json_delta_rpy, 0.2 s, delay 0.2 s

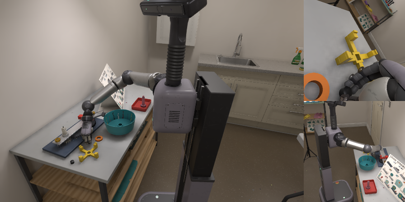R 484 -113 16, 0 0 -100, -5 100 0, 11, tips 13 27 104, 20 51 106, 5 50 105, -8 34 49. Base. Camera 136 623 688, 0 -88 -47, -100 -1 3

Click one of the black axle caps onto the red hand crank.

{"arm": {"position": {"x": 7.6, "y": -16.1, "z": 34.6}, "rotation": {"roll": 0.0, "pitch": 0.0, "yaw": -0.7}, "grip": 0.00}}
